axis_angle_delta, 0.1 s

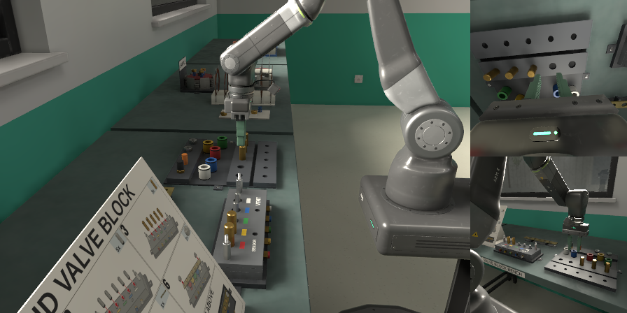R 498 -148 916, 0 1 -100, 1 100 1, 31. Base. Camera 413 902 1316, 9 -91 -40, -100 -9 -1

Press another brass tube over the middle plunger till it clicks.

position: 0.1 -3.4 -0.9; rotation: -1.00 -0.08 -0.03 0.5
base: 0.0 0.0 0.0
